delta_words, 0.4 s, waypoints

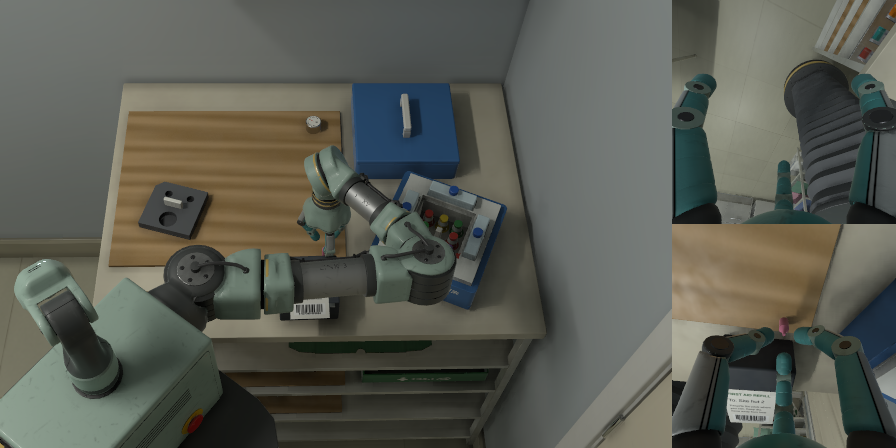R 30 1456 888, 0 100 0, 94 0 -35, 26, tips 0 -21 147, 18 10 147, -19 11 147. L -666 1277 639, 0 100 0, 59 0 80, 142, tips 0 82 147, 71 -41 147, -71 -41 147. Base. Camera 2362, 3 84 54, 100 -4 0

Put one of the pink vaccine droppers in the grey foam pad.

R left 1 down 30 near 3 tipaway 0 open 1t500500500i500500500m500500500 L left 2 near 3 tipaway 0 B500500500
